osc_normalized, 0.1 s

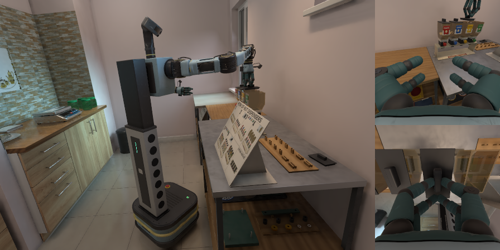R 483 -458 314, 0 -1 -100, -72 -69 1, 8, tips 19 -11 130, 19 13 130, -19 5 128, -19 -5 128. L 490 62 248, 42 -90 -14, -91 -42 0, 48, tips 19 32 115, 19 -32 115, -19 -32 115, -19 32 115. Base. Camera -777 -1083 494, 68 67 -30, 68 -73 -9

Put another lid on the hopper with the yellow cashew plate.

[0.001, -0.001, -0.013, -0.008, -0.006, -0.001, 1.00, 0.000, 0.000, 0.000, 0.000, 0.000, 0.000, 0.000, 0.000, 0.000, 0.000, 0.000, 0.000, 0.000, 0.000, 0.000, 0.000, 0.000, 0.000, 0.15, 0.000, 0.000, 0.000, 0.000, 0.000, 0.000, 0.000, 0.000, 0.000, 0.000, 0.000, 0.000, 0.000, 0.000, 0.000]
